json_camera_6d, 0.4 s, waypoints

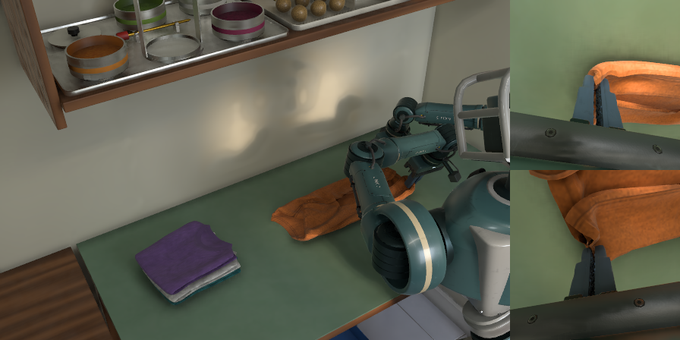R 392 -20 1750, -18 71 68, -86 22 -46, 3. L 459 37 1668, -25 59 77, -87 22 -45, 5. Base. Camera 1075, -4 -80 -59
{"right": {"position": [0.392, -0.020, 1.750], "rotation": [0.472, 0.665, -0.578, -0.864, 0.217, -0.455], "gripper": 0.003}, "left": {"position": [0.459, 0.037, 1.668], "rotation": [0.430, 0.778, -0.458, -0.868, 0.216, -0.448], "gripper": 0.005}, "base": [0.000, 0.000, 0.000]}

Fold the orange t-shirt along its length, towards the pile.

{"right": {"position": [0.382, -0.031, 1.734], "rotation": [0.483, 0.657, -0.579, -0.866, 0.265, -0.423], "gripper": 0.000}, "left": {"position": [0.448, 0.028, 1.652], "rotation": [0.447, 0.772, -0.451, -0.870, 0.260, -0.419], "gripper": 0.007}, "base": [0.000, 0.000, 0.000]}
